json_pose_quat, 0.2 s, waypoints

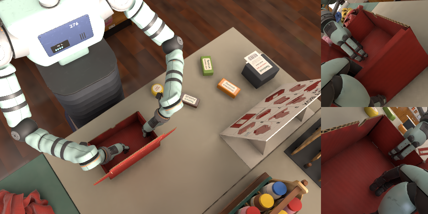R 467 -51 15, 0 1 -100, 0 100 1, 43, tips 13 12 104, 18 67 106, 3 68 106. L 458 112 26, -1 -1 -100, -8 100 -1, 4, tips 13 -31 102, 17 -46 103, 3 -48 103. Base. Camera 830 -91 1123, -36 25 -90, 55 83 1
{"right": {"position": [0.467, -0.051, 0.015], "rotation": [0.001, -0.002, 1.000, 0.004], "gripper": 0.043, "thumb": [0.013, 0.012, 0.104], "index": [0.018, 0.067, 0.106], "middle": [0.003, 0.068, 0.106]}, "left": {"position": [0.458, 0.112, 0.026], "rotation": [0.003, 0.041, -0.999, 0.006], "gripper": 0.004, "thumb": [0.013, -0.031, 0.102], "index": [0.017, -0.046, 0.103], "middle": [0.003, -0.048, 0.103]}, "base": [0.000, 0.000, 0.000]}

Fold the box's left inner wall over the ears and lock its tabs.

{"right": {"position": [0.467, -0.050, 0.047], "rotation": [-0.003, 0.003, 1.000, 0.001], "gripper": 0.033, "thumb": [0.013, 0.016, 0.104], "index": [0.018, 0.061, 0.106], "middle": [0.003, 0.062, 0.106]}, "left": {"position": [0.460, 0.110, 0.023], "rotation": [0.003, 0.042, -0.999, 0.008], "gripper": 0.000, "thumb": [0.016, -0.048, 0.095], "index": [0.017, -0.038, 0.100], "middle": [0.004, -0.045, 0.101]}}
